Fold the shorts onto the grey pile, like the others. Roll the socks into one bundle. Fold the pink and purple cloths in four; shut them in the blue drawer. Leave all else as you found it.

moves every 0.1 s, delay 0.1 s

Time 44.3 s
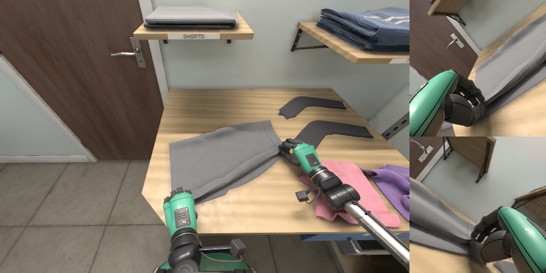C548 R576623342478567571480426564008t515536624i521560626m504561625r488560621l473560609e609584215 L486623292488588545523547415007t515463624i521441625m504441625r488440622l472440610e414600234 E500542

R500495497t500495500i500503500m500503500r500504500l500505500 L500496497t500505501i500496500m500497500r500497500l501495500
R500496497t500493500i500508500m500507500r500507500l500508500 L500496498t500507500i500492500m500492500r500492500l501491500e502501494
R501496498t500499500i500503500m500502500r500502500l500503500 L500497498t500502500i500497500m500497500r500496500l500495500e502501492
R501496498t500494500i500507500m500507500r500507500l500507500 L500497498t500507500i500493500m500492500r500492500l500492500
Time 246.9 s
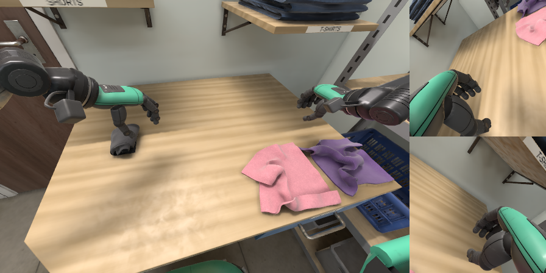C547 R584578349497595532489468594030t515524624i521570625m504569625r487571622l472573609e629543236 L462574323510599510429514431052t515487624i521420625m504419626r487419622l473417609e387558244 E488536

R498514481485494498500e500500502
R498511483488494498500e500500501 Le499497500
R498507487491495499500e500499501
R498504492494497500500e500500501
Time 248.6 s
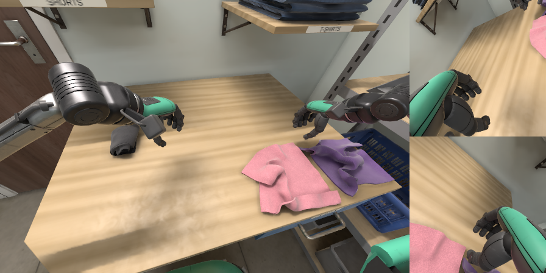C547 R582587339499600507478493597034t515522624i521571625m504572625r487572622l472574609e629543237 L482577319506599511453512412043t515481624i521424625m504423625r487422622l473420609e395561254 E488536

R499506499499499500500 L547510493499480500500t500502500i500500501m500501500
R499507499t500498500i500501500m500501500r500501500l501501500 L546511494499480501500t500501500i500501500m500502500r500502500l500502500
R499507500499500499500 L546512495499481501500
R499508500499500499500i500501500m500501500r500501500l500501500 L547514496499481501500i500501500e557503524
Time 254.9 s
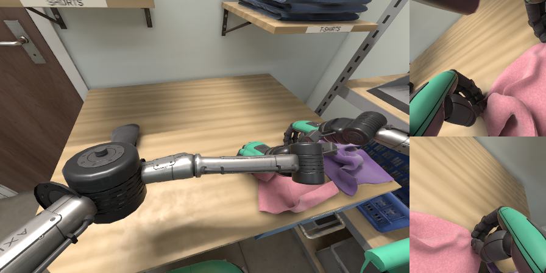C547 R581605338499600504475496597001t515544621i520559625m505560625r487555621l472557609e629541241 L541606316499600503537504407000t516456621i522442625m504444623r488446622l472444609e467558278 E488536

Ri500482493r500499500 Lt503476488m501506498
Rl500499500 Ll500501500
Lm500507498
R501501499 L500500501500501501500i499519492l500501500
R501498499 L499497501t503475487r500501500
R500492499501500500500 L498491501501503501500t504475487l500501500
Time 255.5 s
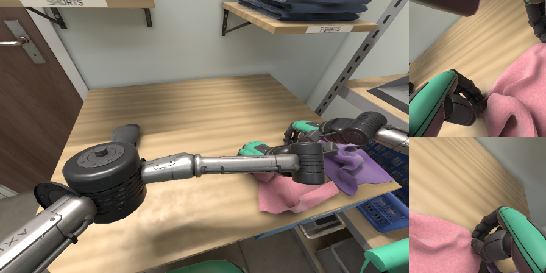C547 R581605338499600504475496597000t515544622i520559625m504560625r487554621l473555609e629541241 L542606316499600504536504407000t515456622i520442625m503445624r488448622l473445609e467558278 E488536

R499486499502500501500 L497485501502505500500
R498482498503500501500m500490496r500499500e500507489 L496482502504506500500
R498481498504500501500e500506489 L495482503504507501500
R498481499505499501500t504525487e499505491 L493482505504509501500
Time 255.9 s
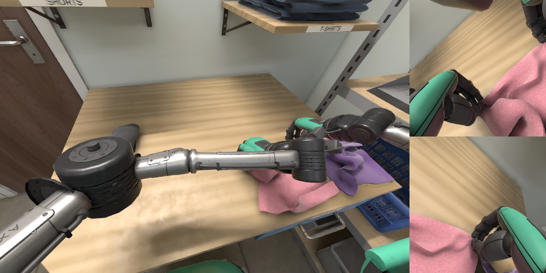C547 R580600338498600507475493597000t515544622i520559625m504560625r487553621l473555609e629543237 L540600317498600507530507405000t514456622i518442625m503445624r488449622l473446609e463555279 E488536

R498482500504498501500i500481493 L491481506505510501500
R497481501505498501500 L487481508505511501500e476487507
R496482500505498501500m501489496l500499500 L485482509505511501500e474487507
R496482500505498502500r500499500 L483483511505510501500e472488505
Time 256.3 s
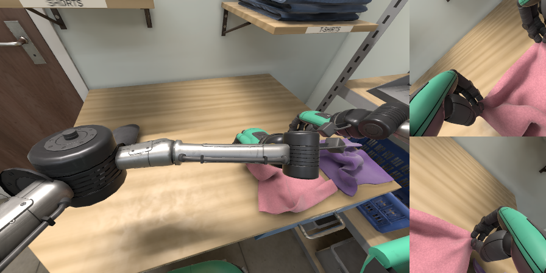C547 R579593338497599513473487595000t516544622i522558626m503560625r487553621l473555609e629544235 L537593319498599513518513402000t515456622i518441625m503446624r488449622l473446609e457552281 E488536

R496483500504498502500t503526486l500499500 L483484511505509501500
R497487501504499501500t503527486i497481492m501489495l500499500 L486487509504507500500i502520492
R497492501 L490492506502505500500
R499496501501499500500 L495496503m501507497
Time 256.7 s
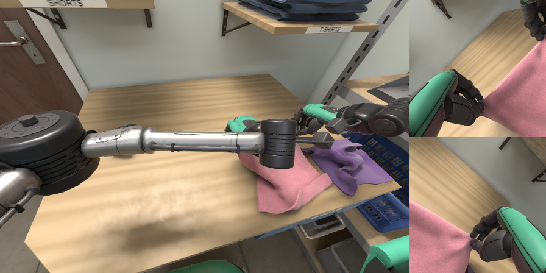C547 R578587338495598519471481594000t516543622i521558626m504559626r487552621l472554609e629545232 L531587323499598520505520402000t516456622i520441625m503445624r488449622l473446609e447548283 E488536

Lt502475487r500501500l500501500
R501501500500500500500r500499500
Lm501506497
Li493519492l500501500
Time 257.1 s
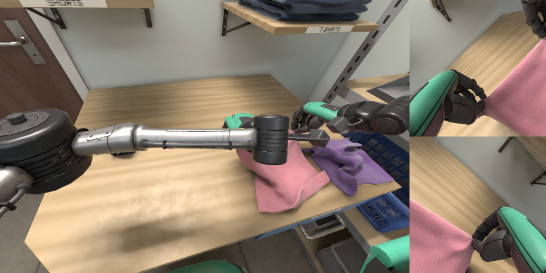C547 R577586338494598520470480593000t514544622i517558626m504559626r487552621l472554609e629545232 L529586324500598521503521402000t518454622i526443625m503447624r488449622l472447609e445547283 E488536

Lm501507497
Lt502476487i495521492
Li499522491
Lr500501500
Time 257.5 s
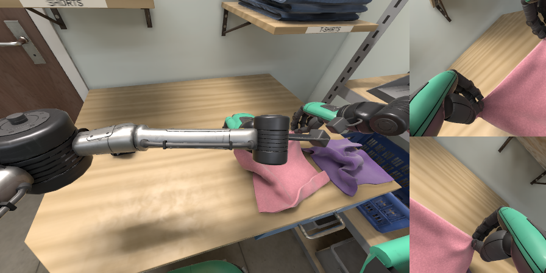C547 R577586338494598520470480593000t514543622i517558626m504559626r487551621l472554609e629545232 L530586324500598521503521402000t516454621i519441626m504447624r488450622l472448609e445547283 E488536

Lt503476487i502523491
hold
hold
Ll500501500
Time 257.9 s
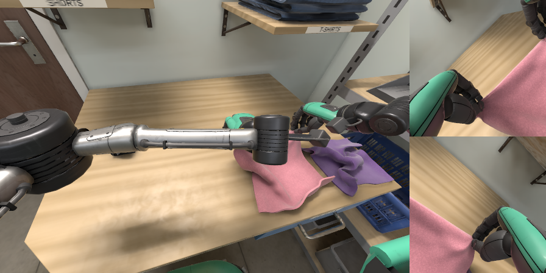C547 R577586338494598520470480593000t514543622i517558626m504559626r487551621l472554609e629545232 L530586324500598521503521402000t516454622i517441626m503448624r488450622l472448609e445547283 E488536

Lm501506497
hold
hold
R500494500 L497495500
R498488499 L495489499500501500500
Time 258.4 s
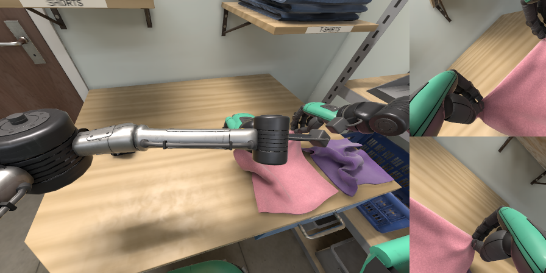C547 R577586338494598520470480593000t514543622i517558626m504559626r487551621l472554609e629545232 L530586324500598521503521402000t516454622i518441626m503448624r488450622l472449609e445547283 E488536

R494478498 L492478499500502500500
R491470498 L489470498500502501500
R488465497e500499509 L485465498500502501500e486483501
R487464497e500499511 L484465497500503500500e484483501
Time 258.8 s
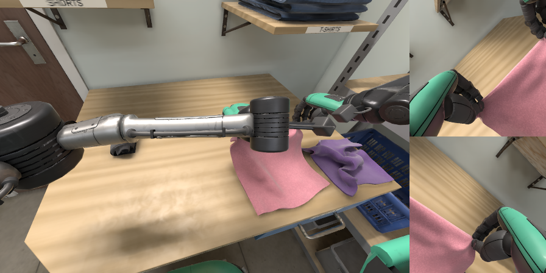C547 R574577338494598520470480593000t514543622i517558626m504559626r487551621l472554609e629544233 L527577324500598521500521402000t516454622i518440626m503448624r488450622l472449609e442545283 E488536

R485465496 L482466497500503500500e482485499
R484467495 L481468497e482487498
R483468494 L480468496500503501500
R482470492499501500500 L479470494499503501500
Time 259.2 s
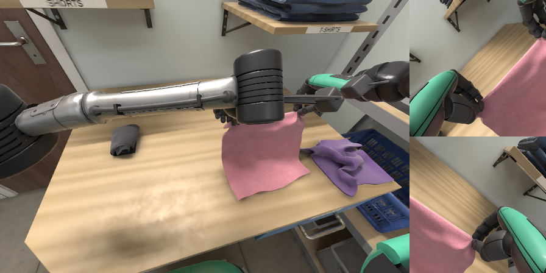C547 R568564336494598520470479593000t514544622i517558626m504559626r487551621l472554609e629543238 L520564323501598521497521402000t516454622i518440627m503448624r488450622l472449609e435539283 E488536

R480470489 L478470491499503500500e476479495
R479471485499501500500 L476471487499503500500e474475493
R477472482499501499500 L475471484499504501500e474480492
R476473480 L474473482498504501500e476489491
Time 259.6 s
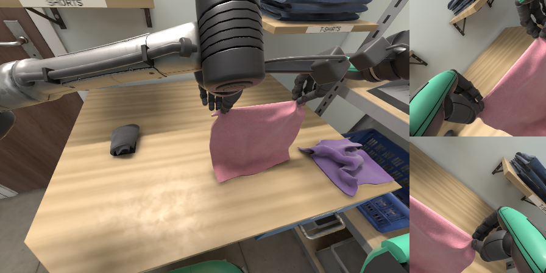C547 R560552331494598519472480594000t514543622i517558626m504559626r487551621l472554609e629539244 L511552318502598520492520402000t516454622i518440627m503448624r488450622l472449609e427531281 E488536

R475475480498502499500 L472476482498503501500
R474478481 L471478482498503500500i502524490
R472483483 L470483484498503500500
R471486485498501499500 L468486487498503501500
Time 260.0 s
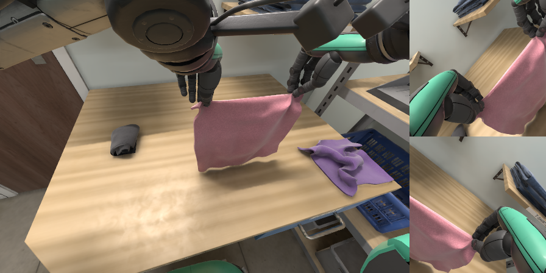C547 R550543323496598517473482595000t514543622i517558626m504559626r487551621l472554609e627534252 L501543311503598518487518402000t517454622i519440627m503448624r488450622l472449609e417528277 E488536

R468489487 L466489489t502475487
R467490488498501499500 L465490490498501501500r500501500
R466493489498501500500 L464492491
R467494490498501500500e482473526 L466494492498501501500e471502478
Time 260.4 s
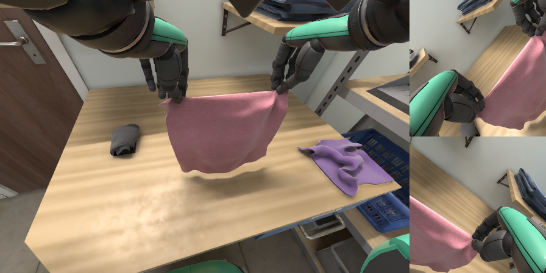C547 R535538317496599515474485595000t514543622i517558626m504559626r487551621l472554609e622522265 L486538306503599516484516402000t518453622i520440627m503447624r488451622l472449609e403530269 E488536

R474497493e484478520 L473497494m501507497
R483498495499501499500e489484513 L481498496
R492499497 L491499498499500500500
hold
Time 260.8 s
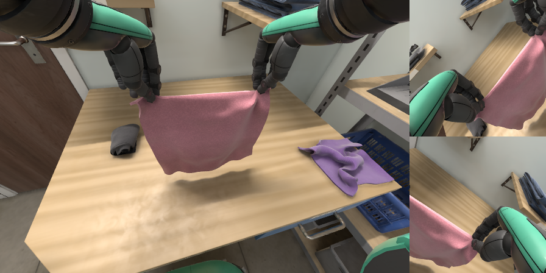C547 R528537315497599513475486596000t514543622i517558626m504559626r487551621l472554609e618516271 L478537304503599514484515402000t518453622i520440627m503448624r488451622l472449609e397530263 E488536

R501500500
Lt502475486
R501500500
hold
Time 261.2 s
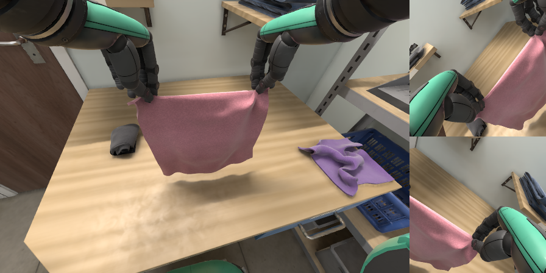C548 R527537315497599513475486596000t514543622i517558626m504559626r487551621l472554609e617515271 L478537304503599514484514402000t518453622i520440627m503448624r488451622l472449609e396530263 E488536

hold
hold
hold
hold
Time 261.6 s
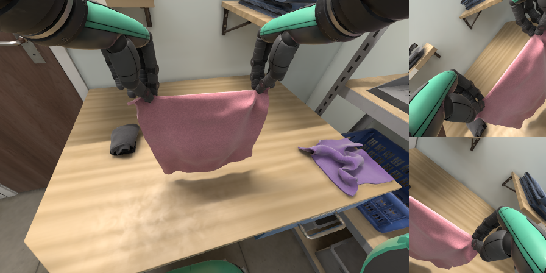C548 R527537315497599513475486596000t514543622i517558626m504559626r487551621l472554609e617515271 L478537304503599514484514402000t518453622i520440627m503448624r488451622l472449609e396530263 E488536

hold
hold
hold
hold
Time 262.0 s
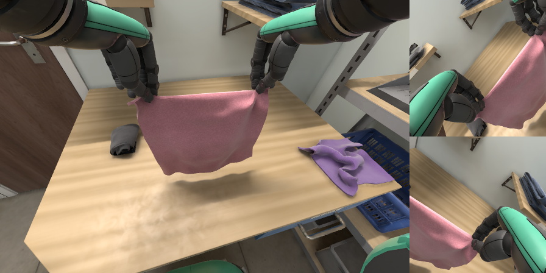C548 R527537315497599513475486596000t514543622i517558626m504559626r487551621l472554609e617515271 L478537304503599514484514402000t518453622i520440627m503448624r488451622l472449609e396530263 E488536

hold
hold
hold
hold
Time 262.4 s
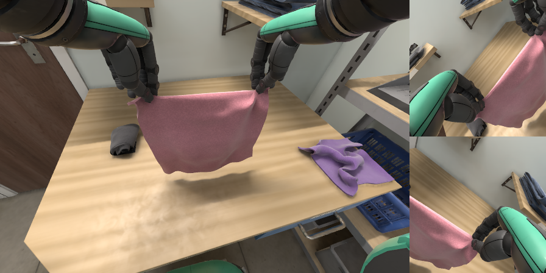C548 R527537315497599513475486596000t514543622i517558626m504559626r487551621l472554609e617515271 L478537304503599514484514402000t518453622i520440627m503448624r488451622l472449609e396530263 E488536

hold
hold
hold
hold
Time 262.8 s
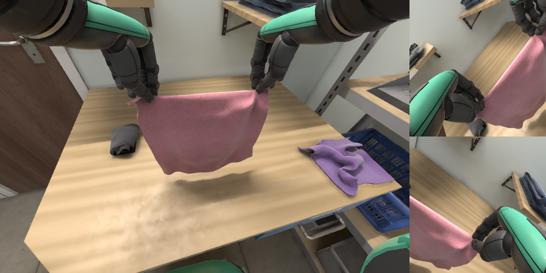C548 R527537315497599513475486596000t514543622i517558626m504559626r487551621l472554609e617515271 L478537304503599514484514402000t518453622i520440627m503448624r488451622l472449609e396530263 E488536

hold
hold
R501503500 L499501500
R501508500 L500503501
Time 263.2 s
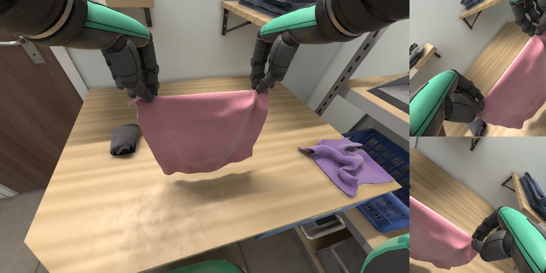C548 R527537315497599513475486596000t514543622i517558626m504559626r487551621l472554609e617515271 L478537304503599514484514402000t518453622i520440627m503448624r488451622l472449609e396530263 E488536

R500516502 L500506502
R500522504 L500509504
R499524506 L499512506
R499524508501500500500 L499514508
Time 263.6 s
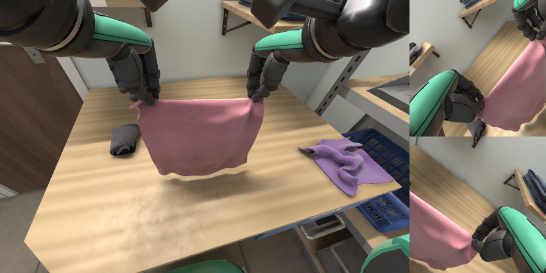C548 R527544316497599513475486596000t514543622i517558626m504559626r487551621l472554609e617517271 L478540305503599514484514402000t518453622i520440627m503448624r488451622l472449609e396532262 E488536

R498522512502500501500 L497516512502500500500
R498521515503500501500 L497517515503500499500
R498519518504501501500 L495519518504500499500
R497519520504501501500 L495519521504500499500
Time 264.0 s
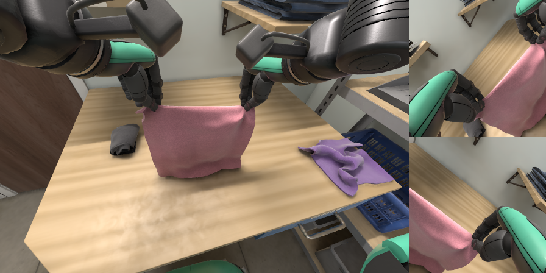C548 R526552321496599516475484595000t514543622i517558626m504559626r487551621l472554609e618520272 L477547310503599516484516403000t518453622i520440627m503448624r488451622l472449609e395536261 E488536

R497519520504500500500 L495519521504500500500
R497519519504500500500 L495519520504499500500
R498519518504500501500e498503504 L495519519505499499500
R498519518504500501500 L496518518505500499500
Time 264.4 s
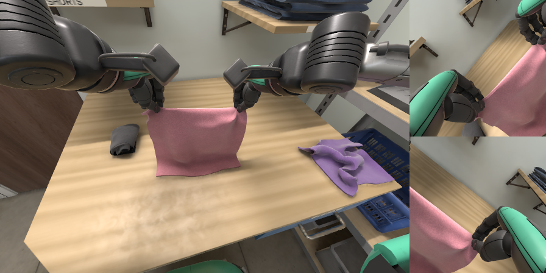C548 R524560329495598521475478594000t514543622i517558626m504559626r487551621l472554609e616523275 L475555318503598521484521404000t518453622i520440627m503448624r488451622l472449609e393541259 E488536

R498519517504500501500 L496519518504500499500
R497520517504501501500 L495519519504500499500
R497520517504501501500 L495519519504500499500
R497519517504500501500 L495519519505500499500
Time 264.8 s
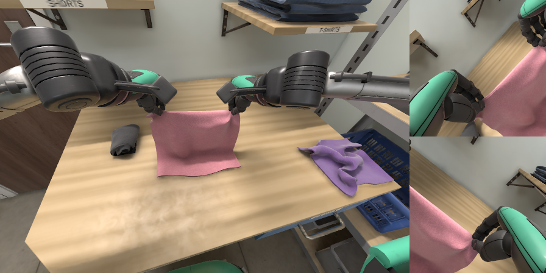C547 R522568336493596526476473593000t514544622i517558626m504559626r487551621l472554609e615525277 L473562326505596526484527405000t518453622i520440627m503448624r488451622l472449609e392546257 E488536

R498519517504500501500 L496519518
R498519517504500500500 L496519518504499500500
R498519517503501500500 L496519518504499500500
R498519517503500501500 L495519519503500499500e500507498
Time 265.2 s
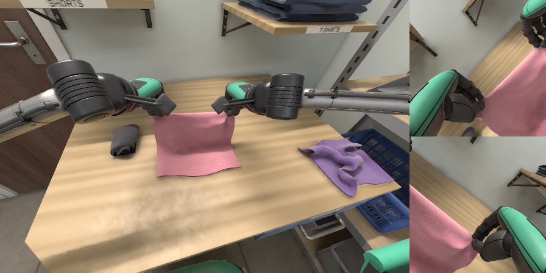C547 R521575343493595531476468592000t514544622i517558626m504559626r487551621l472554609e613527281 L472570333505595531484532406000t518453622i520440627m503448624r488451622l472449609e392550255 E488536

R498519517503500501500e493503508 L496519519503500499500e500506499
R498519517503500500500 L495518519
R497517516503501500500 L496518517503500500500
R498516515502501501500 L496517516503500500500
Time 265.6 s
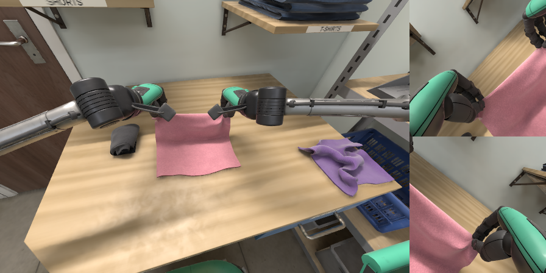C547 R519583351492594534476465590000t514544622i517558626m504559626r487551621l472554609e609529285 L470578342506594534484535408000t518453622i520440627m503448624r488451622l472449609e393554255 E488536

R499512512502500501500 L497514513
R500508508 L498509509502500499500
L499504504
R501501501
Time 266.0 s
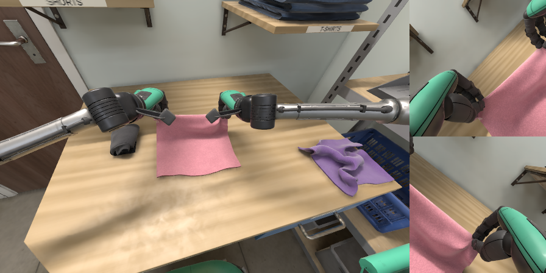C548 R519587354491593536476463590000t514544622i517558626m504559626r487551621l472554609e608530286 L469582345507593536484537408000t518453622i520440627m503448624r488451622l472449609e394556255 E488536

R501500500
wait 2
R501501500 L500500501
R501501500e498496501 Le501496499
R501501500e497492501 L500501500e502493497
